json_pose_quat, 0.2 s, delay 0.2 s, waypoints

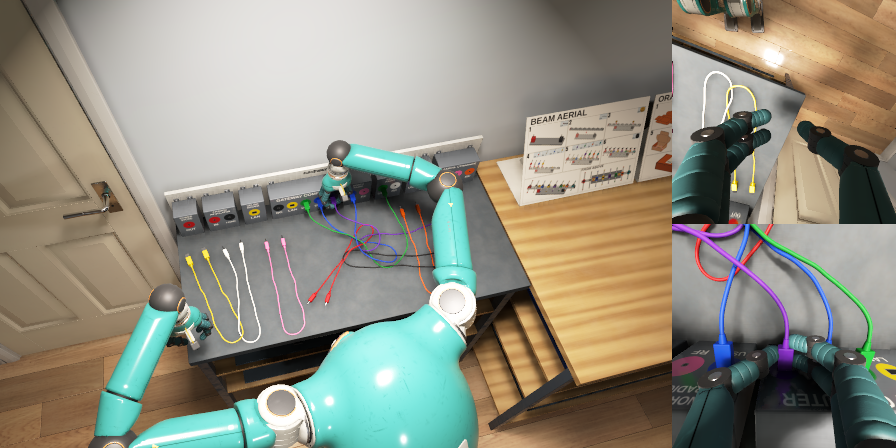R 588 -222 69, 2 4 -100, 19 98 4, 8, tips 0 -12 144, 12 11 145, -12 13 146. L 380 328 148, 1 -1 -100, 0 100 -1, 27, tips 0 23 146, 12 -21 147, -12 -21 147. Base. Camera -161 270 1384, 44 -29 -85, -53 -85 2
{"right": {"position": [0.588, -0.222, 0.069], "rotation": [0.008, 0.096, 0.995, 0.019], "gripper": 0.008, "thumb": [0.000, -0.012, 0.144], "index": [0.012, 0.011, 0.145], "middle": [-0.012, 0.013, 0.146]}, "left": {"position": [0.380, 0.328, 0.148], "rotation": [0.004, 0.001, 1.000, -0.005], "gripper": 0.027, "thumb": [0.000, 0.023, 0.146], "index": [0.012, -0.021, 0.147], "middle": [-0.012, -0.021, 0.147]}, "base": [0.000, 0.000, 0.000]}

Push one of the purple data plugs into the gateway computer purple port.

{"right": {"position": [0.585, -0.221, 0.070], "rotation": [0.017, 0.108, 0.994, 0.018], "gripper": 0.027, "thumb": [0.000, -0.023, 0.146], "index": [0.012, 0.022, 0.146], "middle": [-0.012, 0.022, 0.146]}, "left": {"position": [0.382, 0.327, 0.147], "rotation": [0.003, 0.001, 1.000, -0.004]}}
